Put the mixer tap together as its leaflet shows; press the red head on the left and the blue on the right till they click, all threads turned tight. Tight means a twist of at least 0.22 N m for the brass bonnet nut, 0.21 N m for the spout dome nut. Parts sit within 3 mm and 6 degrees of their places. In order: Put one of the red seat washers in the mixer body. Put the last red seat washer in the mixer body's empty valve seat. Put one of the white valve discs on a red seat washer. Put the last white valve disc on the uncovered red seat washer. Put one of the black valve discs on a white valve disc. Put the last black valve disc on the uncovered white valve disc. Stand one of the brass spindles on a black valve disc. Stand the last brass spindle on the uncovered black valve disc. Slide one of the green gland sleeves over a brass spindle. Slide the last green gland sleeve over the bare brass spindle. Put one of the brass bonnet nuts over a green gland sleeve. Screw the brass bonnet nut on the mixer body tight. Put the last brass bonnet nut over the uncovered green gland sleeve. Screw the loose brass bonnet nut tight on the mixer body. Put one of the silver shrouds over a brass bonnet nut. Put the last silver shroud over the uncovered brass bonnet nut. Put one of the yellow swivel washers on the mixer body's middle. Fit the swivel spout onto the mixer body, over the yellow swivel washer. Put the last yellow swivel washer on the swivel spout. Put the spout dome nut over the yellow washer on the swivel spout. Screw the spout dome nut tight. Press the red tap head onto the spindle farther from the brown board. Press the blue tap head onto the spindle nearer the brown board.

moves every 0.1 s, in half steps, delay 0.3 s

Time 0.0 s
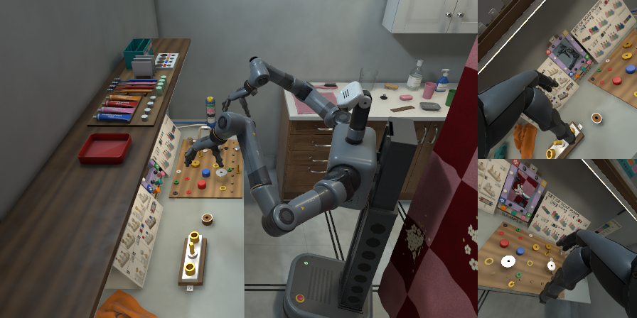C537 R495707611501600500404501528096t517487622i529606624m506607625r482607621e580699652 L466702508500600501596500473096t517513622i529394623m506393625r482393621e531706439

hold
R500496500 L500496500
R500488500e500488500 L500488500e500488500
R500476500e500476500 L500476500e501476499
R501466499e500466500 L501466499e501466499
R503456500e499460499 L501456499e499462501
R500450500e499456499 L501450499e497458503
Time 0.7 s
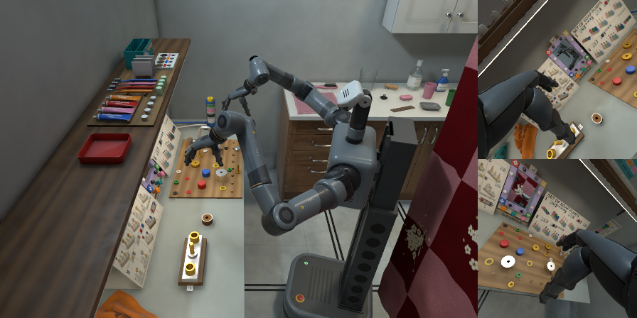C537 R494704611501600500404501528096t517487622i529606624m506607625r482607621e580697652 L466699508500600500596500473096t517513622i529394623m506393625r482393621e531704439

R500452500e499456499 L501452501e497456503
R500458500e500458500 L499458501e500458500
R500460500e500460500 L500460500e500458500
R500460500e500460500 L500458500e500460500
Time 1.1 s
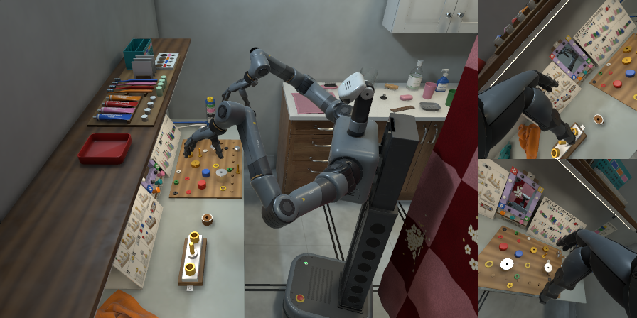C537 R495694611501600500404501528096t517487622i529606624m506607625r482607621e580687652 L467689508500600500596500473096t517513622i529394623m506393625r482393621e530695440

R501462499e500460500 L500460500e500460500
R501460499e500460500 L500460500e500460500
R500462500e500460500 L501462499e501462499
R500460500e500460500 L500460500e500462500
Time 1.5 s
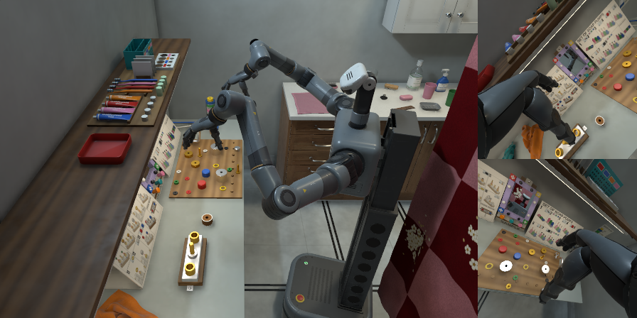C537 R495685611501600500404501528096t517487622i529606624m506607625r482607621e580679652 L466680508500600500596500473096t517513622i529394623m506393625r482393621e530686440

R500458500e500460500 L500460500e500460500
R500460500e500462500 L500462500e501460499
R500464500e500464500 L500464500e501462499
R500466500e501466501 L500464500e500466500
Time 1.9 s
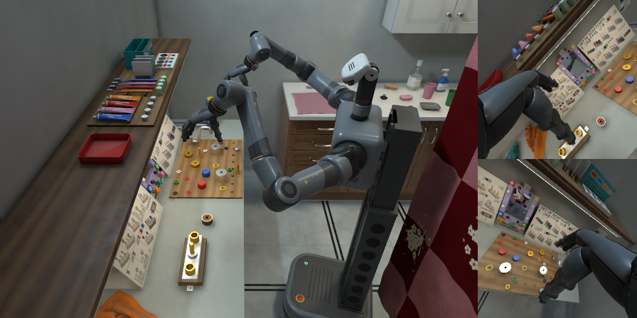C537 R495676611501600500404501528096t517487622i529606624m506607625r482607621e580670652 L466671508500600500596500473096t517513622i529394623m506393625r482393621e530677440

R500464500e501462501 L500462500e500464500
R501460499e501460501 L501462501e501460499
R503458500e500458500 L503458500e501458499
R501460501e500462500 L501460499e501460499
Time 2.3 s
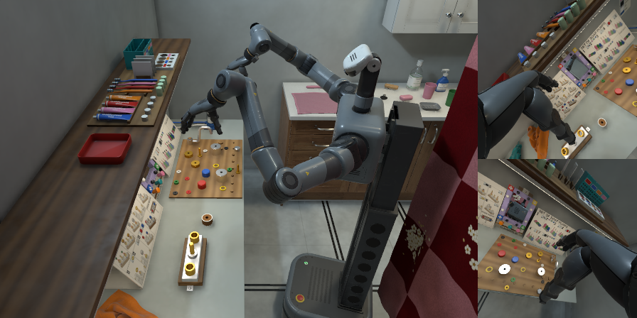C537 R494668611501600500404501528096t517487622i529606624m506607625r482607621e580662652 L466663508500600500596500473096t517513622i529394623m506393625r482393621e530669440

R500470500e501466501 L500468500e501466499
R500482500e503474503 L500482500e501476496
Le501488499
Re500498500 Le501498499
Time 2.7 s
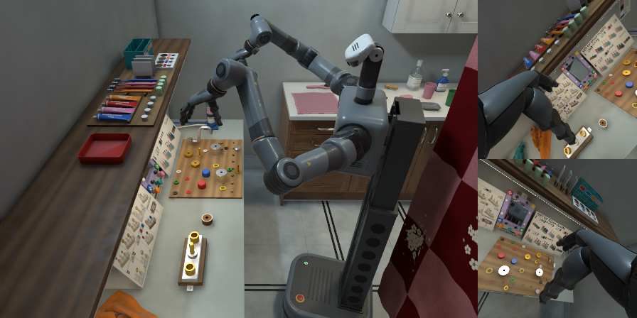C537 R495660610501600500404501528096t517487622i529606624m506607625r482607621e580653652 L466655508500600500596500473096t517513622i529394623m506393625r482393621e531661440

hold
hold
hold
hold
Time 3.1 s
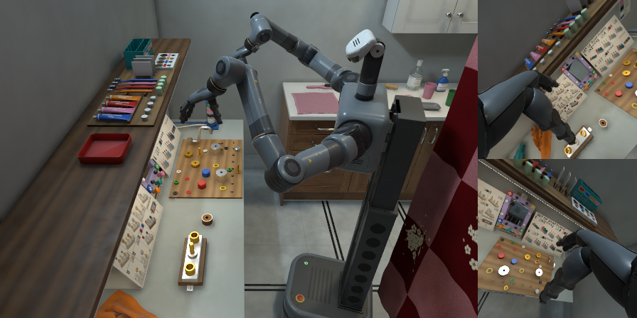C537 R495659611501600500404501528096t517487622i529606623m506607625r482607621e580652652 L466654508500600501596500473096t517513622i529394623m506393625r482393621e531659439

R500500497497500500500
R500506489494498500500
R502516479489494497500
R505524470482492496500
R506530460476492495500e506520506
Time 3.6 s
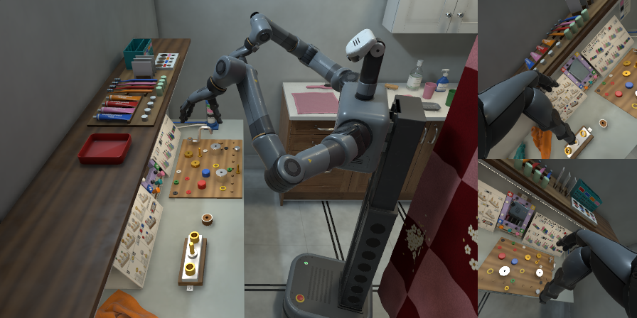C537 R495660610501600498404501527096t517487622i529606623m506607625r482607621e580653653 L466654508500600500596500473096t517513622i529394623m506393625r482393621e531659439

R509532449469490494500e510518507
R515534441462490492500e511526509
R521534432453490489500e511536509
R526528427446492488500e510542507
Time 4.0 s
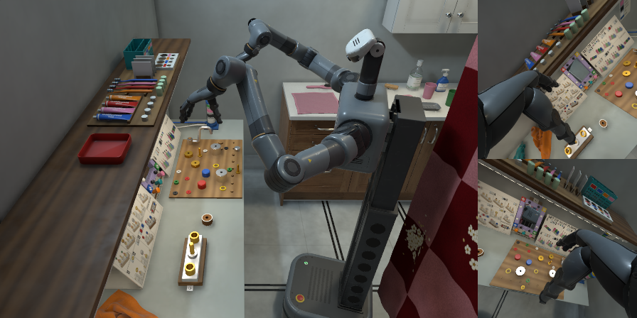C537 R496666600505598481402509520096t517487622i529606623m506607625r482607621e581657653 L466655508500600501596500473096t517513622i529394623m506393625r482393621e531659439

R529522424439494484500e511550506
R531510425431496481500e518554507
R532498430424500476500e525550509
R531484440420506469500e530556507
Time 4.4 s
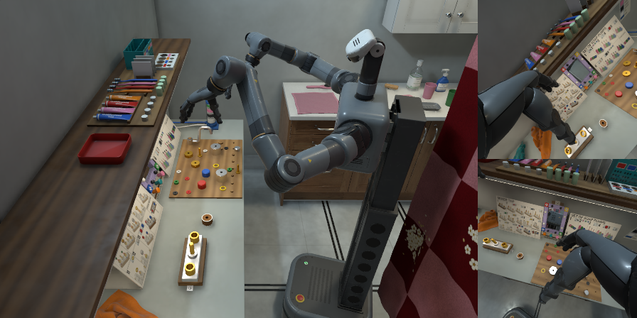C537 R502672584516583446403524508096t517487622i529606623m506607625r482607621e583665655 L466654508500600500596500473096t517513622i529394623m506393625r482393621e531659439

R526470455416512465500e528558503
R514460475410516459500e537560503
R500456500406522452500e540560501
R486460525405526445500e547560499
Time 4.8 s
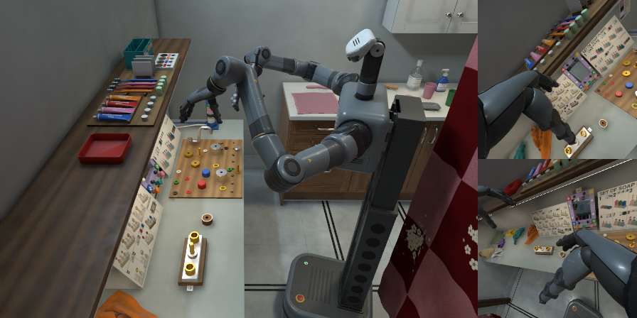C537 R508667569525535410410544492096t517487622i529606623m506607625r482607621e589677656 L466654508500600501596500473096t517513622i529394623m506393625r482393621e531659439

R468472553403530438500e552560496
R454492579403532429500e557556495
R445522601403536424500e562554492
R439558618404538418500e567552491
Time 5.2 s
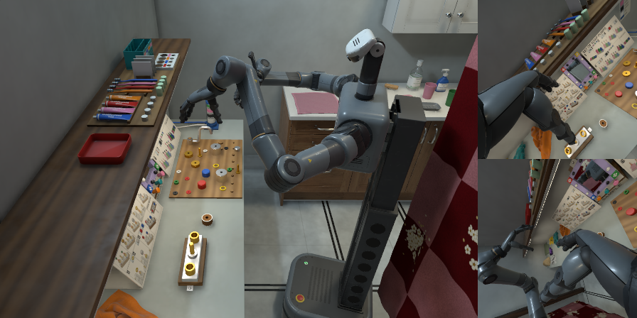C537 R506657571511470405426561472096t517487622i529606623m506607625r482607621e596686657 L466654508500600501596500473096t517513622i529394623m506393625r482393621e531659439

R442598629404540412500e568548487
R452638634404542407500e572544483
R471674628404544401500e572540480
R497694615408546400500
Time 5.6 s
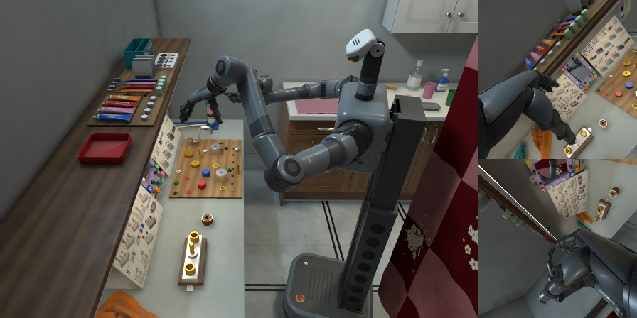C537 R490667599448425458457565438096t517487622i529606623m506607625r482607621e612700655 L466654508500600501596500473096t517513622i529394623m506393625r482393621e531659439

R520686592418544404500
R539662571428542414500e548524478
R550636554433540423500e539524476
R557610542437540430500e530522479
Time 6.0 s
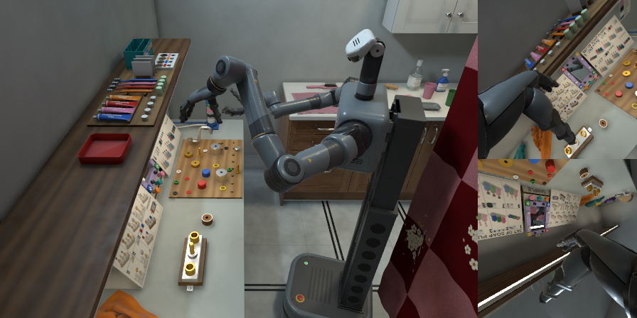C537 R487707626405476521471540413096t517487622i529606623m506607625r482607621e627707651 L467654508500600500596500473096t517513622i529394623m506393625r482393621e531659439

R562588535443540436500e521518482
R566570528444538443500e519516482
R568554521444538445500e516514485
R566542514446538450500e512514486
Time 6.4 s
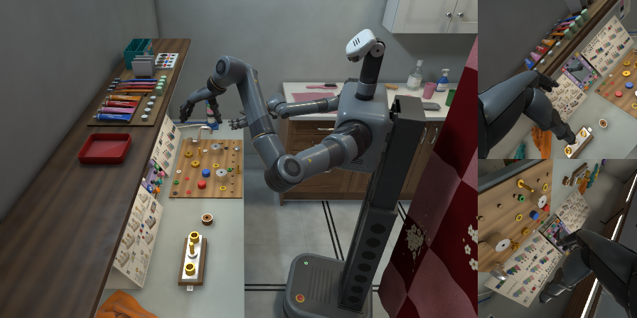C537 R499734637420541544459516410096t517487622i529606623m506607625r482607621e634711647 L466654508500600500596500473096t517513622i529394623m506393625r482393621e531659439

R565530507448538453500e509512486
R561518502451536458500e507510487
R557510498454534461500e507508490
R554506495459530464500e506508492
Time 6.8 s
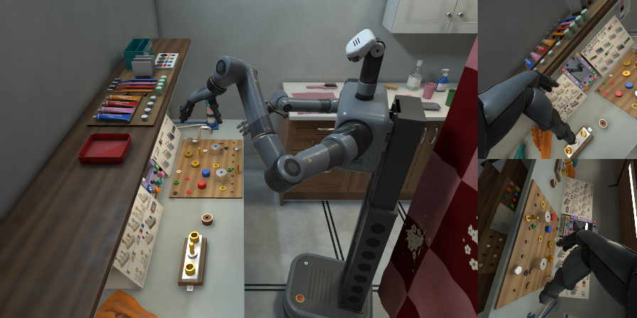C537 R515746640456582536437501422096t517487622i529606623m506607625r482607621e637714643 L466654508500600500596500473096t517513622i529394623m506393625r482393621e531659439

R547500494465526470500e504508493
R538498493471522476500e504506493
R531496495476516478500e503504494
R526496495482512484500e501502496
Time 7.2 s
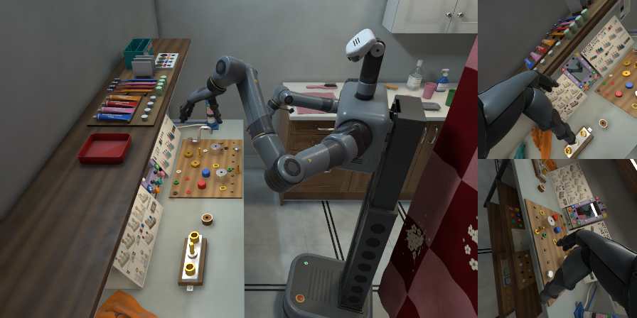C537 R527748638483597517422498437096t517487622i529606623m506607625r482607621e639715642 L466654508500600500596500473096t517513622i529394623m506393625r482393621e531659439

R516498496487508490500e501502499
R509498497493504493500e500502500
R503498500
hold
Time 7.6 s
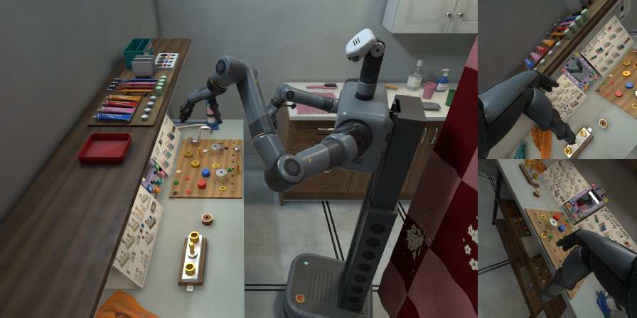C537 R534747637499600501415499447096t517487622i529606623m506607625r482607621e640717640 L466654508500600500596500473096t517513622i529394623m506393625r482393621e531659439

hold
L501500499
L509500492
L519500479
L534500461
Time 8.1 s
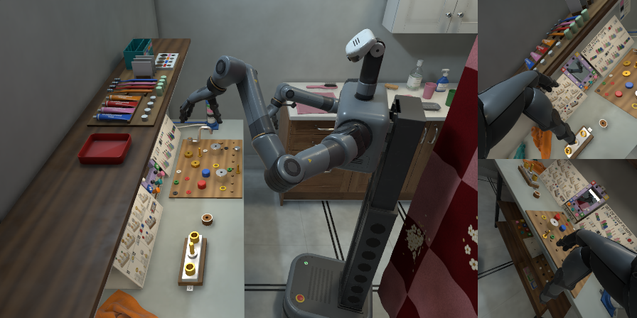C537 R534747636500600500415500448096t517487622i529606623m506607625r482607621e639717640 L466654508500600500596500473096t517513622i529394623m506393625r482393621e531659439

L550500446
L562500432
L569500427501500499500
L570500429e580506447
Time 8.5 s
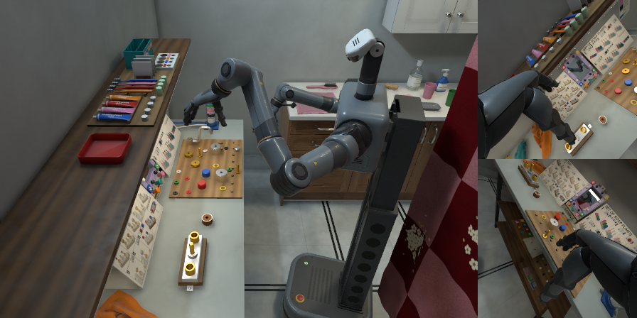C537 R534747637500600500415500448096t517487622i529606623m506607625r482607621e639717640 L473655500499600501596501473096t517513622i529394623m506393625r482393621e539659431

L567500434e547546468
Re501496499 L566500430499500499500e533568479
L566502425e541562479
L569504422e550550479
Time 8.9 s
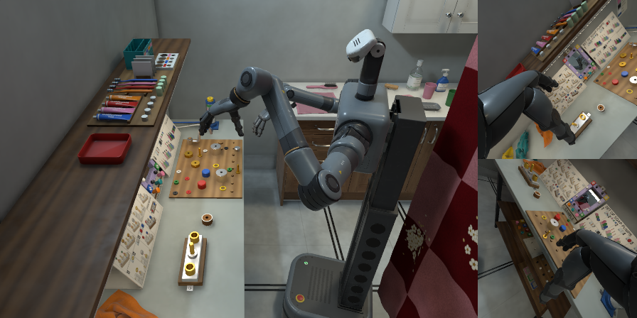C537 R534747636500600500415500448096t517487622i529606623m506607625r482607621e639716640 L489654486499600501596501473096t517513622i529394623m506393625r482393621e554662420

L572500422e560540478
L575498422e562534481
L572500422e562534484
L569500422e567530485
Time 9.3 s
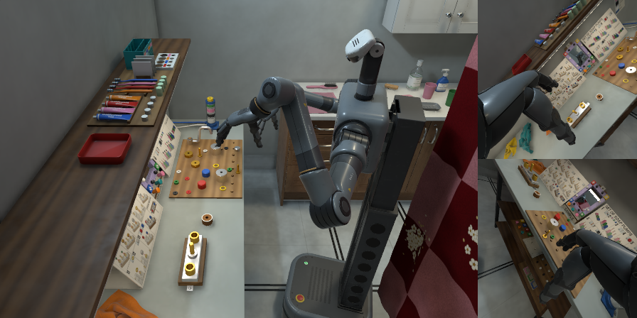C537 R534747637500600500415500448096t517487622i529606623m506607625r482607621e639716640 L503655470499600501596501473096t517513622i529394623m506393625r482393621e565675416

L568500423e574522487
L563500430e569516491
L556500440e559510495
L542500457e547508496
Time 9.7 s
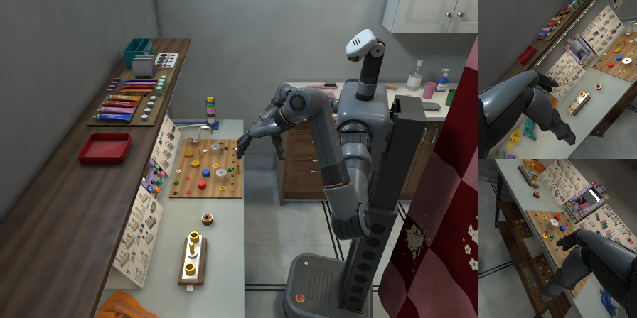C537 R534747637500600500415500448096t517487622i529606623m506607625r482607621e639717640 L519655454499600501596501473096t517513622i529394623m506393625r482393621e580682413

L526500472e534504498
L512500486
hold
hold
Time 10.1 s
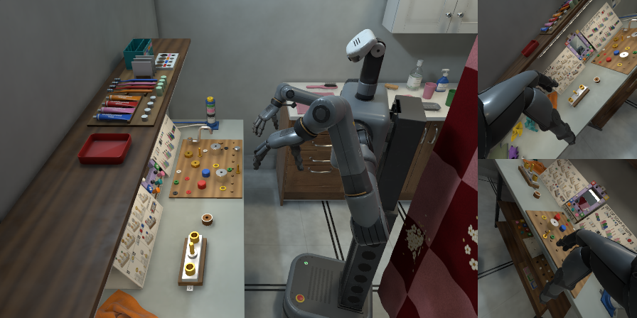C537 R534747636500600500415500448096t517487622i529606623m506607625r482607621e639717640 L529654444499600501596501473096t517513622i529394623m506393625r482393621e590684412

hold
hold
B506500493
B517500479
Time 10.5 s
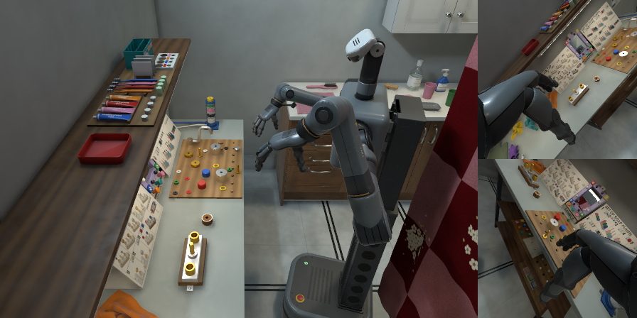C537 R534747636500600500415500448096t517487622i529606623m506607625r482607621e639717640 L529655443500600501596501473096t517513622i529394623m506393625r482393621e591684412

R497502503500502500500 B531499460
L483504508 B543498445
B551497436
R494504508 B555497433
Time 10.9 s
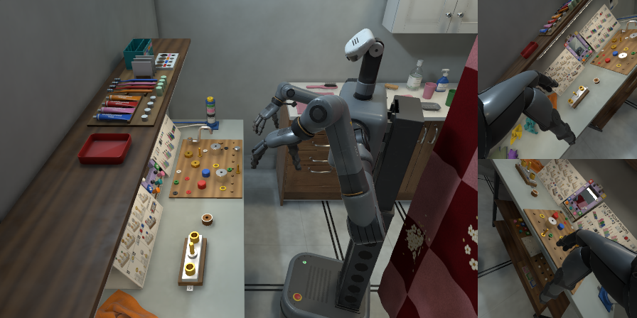C537 R535746643499600501412500453096t517487622i529606623m506607625r482607621e639717641 L520654450499600501595502468096t517513622i529394623m506393625r482393621e578684416

B554497434
B549497440
R506498497 B540498451
B528499467
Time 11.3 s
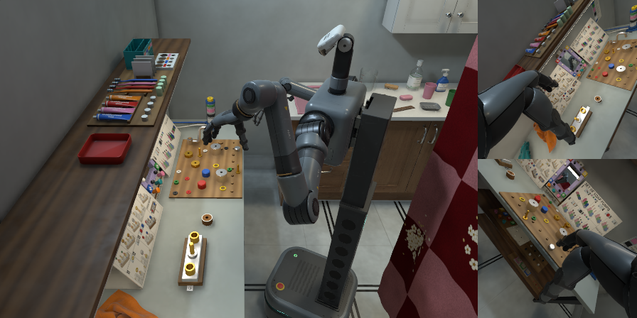C537 R536747668500600500404500472096t517487622i529606623m506607625r482607621e639717644 L481655482500600501587500450096t517513622i529394623m506393625r482393621e534684436

R503498494 L507498493 B514499486
R503496492 L510498487 B503499500
B499499510
B499499517
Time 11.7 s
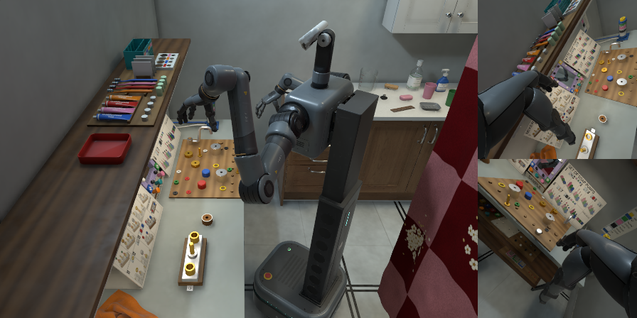C537 R539748681500600500402500482096t517487622i529606623m506607625r482607621e639717646 L464655503501600500581500441096t517513622i529394623m506393625r482393621e512684450

B500499524
R493502504 B500499530
R494502503 B500499537
R499500499500498500500 B500499544
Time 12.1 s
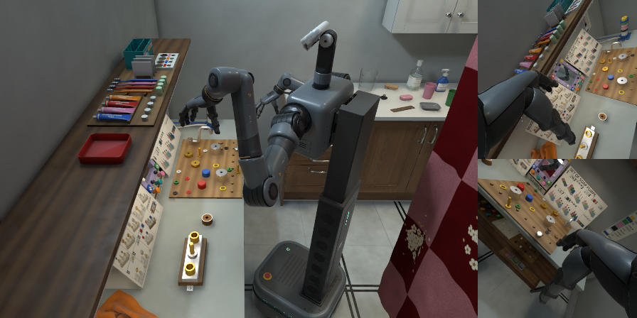C537 R536746678500600500402500479096t517487622i529606623m506607625r482607621e637717647 L468654496500600501583501444096t517513622i529394623m506393625r482393621e515684448

L504498493 B500499550
B500499556
B500499561
B500499566
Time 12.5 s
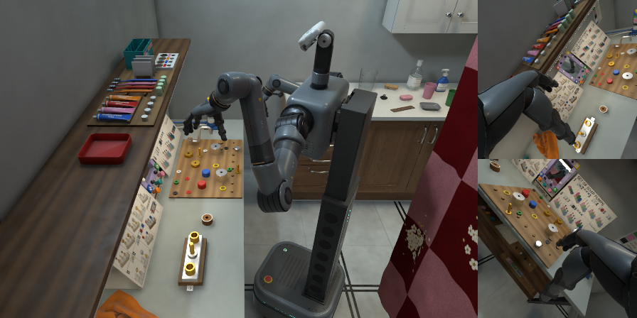C537 R518747670500600500406500465096t517487622i529606623m506607625r482607621e622717654 L476655481500600501590501456096t517513622i529394623m506393625r482393621e531684439

B500499571
B501499575
R500498497 L503500497 B501499578
B500499581
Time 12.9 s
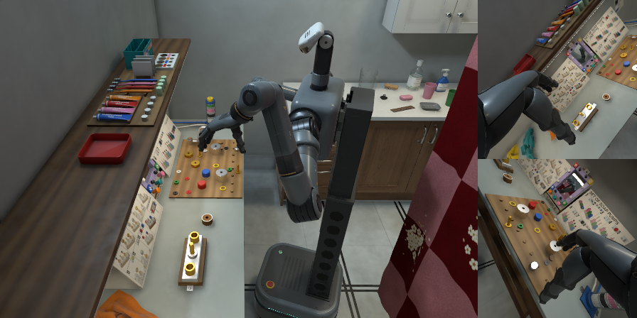C537 R496747655500600500415500447096t517487622i529606623m506607625r482607621e601717659 L491655461500600501596500474096t517513622i529394623m506393625r482393621e553684430

B500499584
L503500500 B501499585
B501499585
B501499585
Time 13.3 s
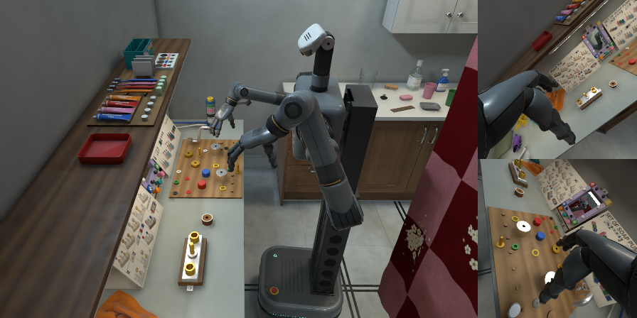C537 R476747633500600500428500431096t517487622i529606623m506607625r482607621e582717660 L512655443500600501600500494096t517513622i529394623m506393625r482393621e575684427

B501499585
B501499584
B500499582
B500499579
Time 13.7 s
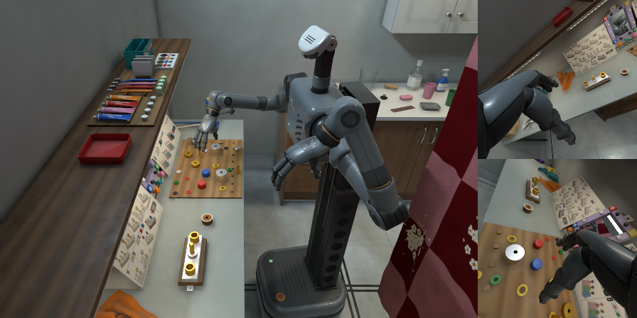C537 R459747603500600500447500415096t517487622i529606623m506607625r482607621e554717655 L542655428499600501598501520096t517513622i529394623m506393625r482393621e607684428

B501499576
B501499572
B501499568
B501499562
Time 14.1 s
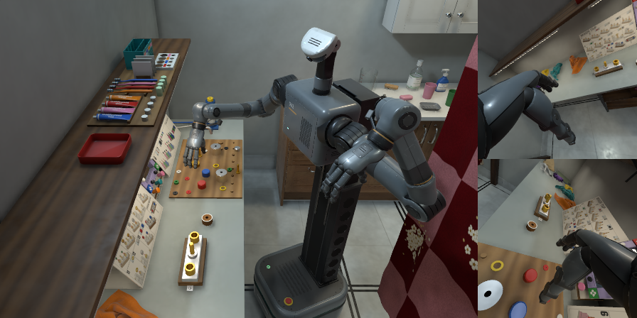C537 R450747571500600500470500405096t517487622i529606623m506607625r482607621e530717644 L573655421499600501590501543096t517513622i529394623m506393625r482393621e636684437

R500500503 L499500501 B501499557
B501499552
B501499545
B501499538
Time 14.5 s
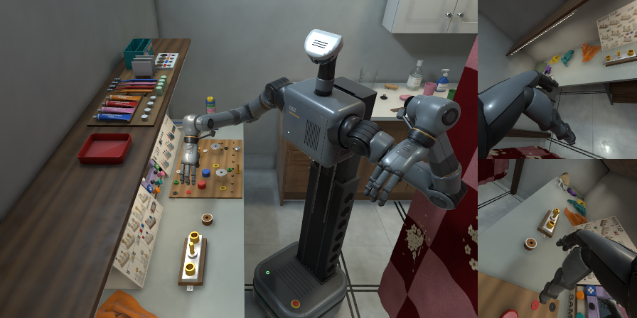C537 R449747541500600500491500400096t517487622i529606623m506607625r482607621e508717628 L601655422499600500579501562096t517513622i529394623m506393625r482393621e663684453

B501498532
L497498500 B501498525
B501498518
R500500503 L497500500 B501498510
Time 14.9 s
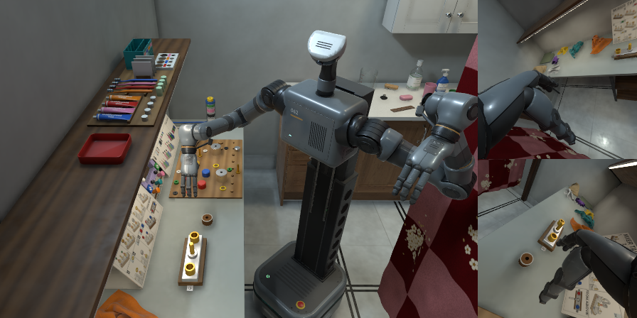C537 R451747524500600500503500400096t517487622i529606623m506607625r482607621e500717618 L617655424499600500571501571096t517513622i529394623m506393625r482393621e674684463

hold
hold
B500500500
Rm500497500
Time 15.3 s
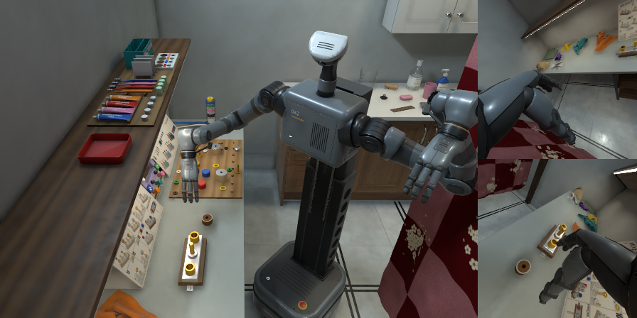C537 R452747520500600500507500400096t517487622i529606623m506607625r482607621e497717615 L621655425499600500568501573096t517513622i529394623m506393625r482393621e677684466

Rm500480498r501487502
Rm500453484r503461495
Ri500499500m500444461r505440469
Rm500460455r504449451
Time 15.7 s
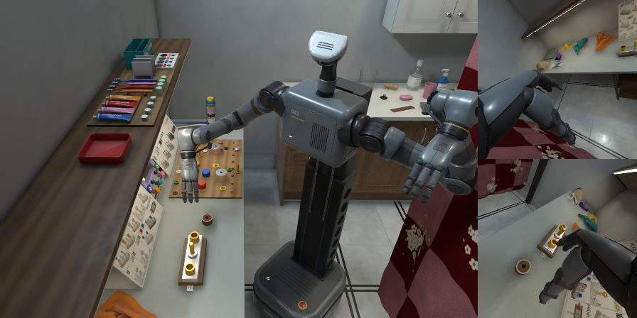C537 R452747520500600500507500400096t517487622i529606623m506601624r482604622e497717615 L621655426499600500568501573096t517513622i529394623m506393625r482393621e677684466

Rm500484468r501475455
Rm500497486r500494475
Rr500500491
Rt500501500i500497501r500500496
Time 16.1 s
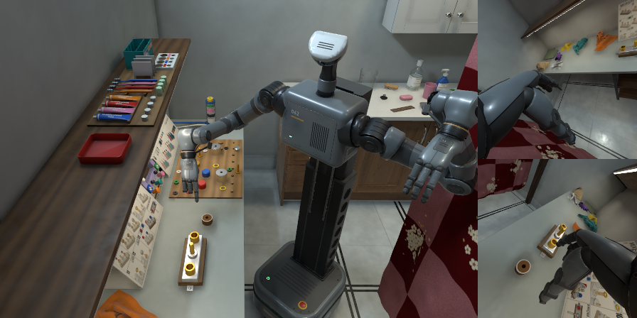C537 R452747520500600500507500400071t517487622i529605624m506544579r487540577e497717615 L621655425499600500568501573096t517513622i529394623m506393625r482393621e677684466

R498500507t500506502i499488502
R494498517t500512502i499484499
R485508534t500514501i499487497
R480526551t500510499i499490490
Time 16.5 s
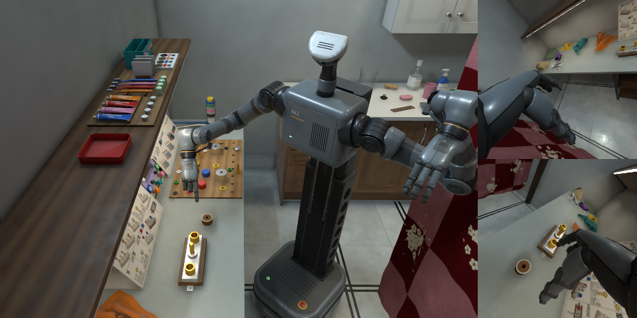C537 R452747520500600500507500400067t517488622i529601625m506544575r487540567e497716615 L621655425499600500568501573096t517513622i529394623m506393625r482393621e677684466

R475542566t500508495i499489486
R472552575t500510487i499489488
R469558577t500511485i499489493
R471562576t500510488i500497498
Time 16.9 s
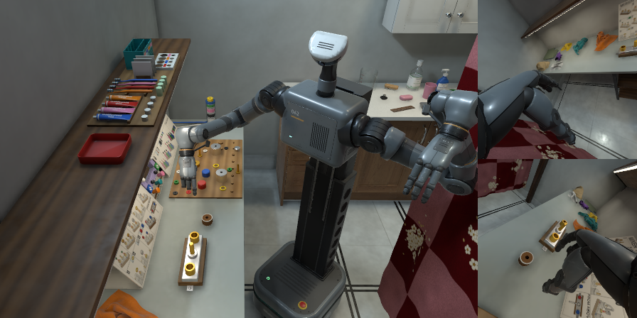C537 R448752530500600500507500400042t517504623i527581615m506544575r487540567e501715620 L621655425499600500568501573096t517513622i529394623m506393625r482393621e677684466

R471564573t500510495i500495500
R471562573t500503501i500495499m500500499r500500499
R475558566500502500500t500499500i500499500r500501500
R479550553t500503499i500499500r500500501
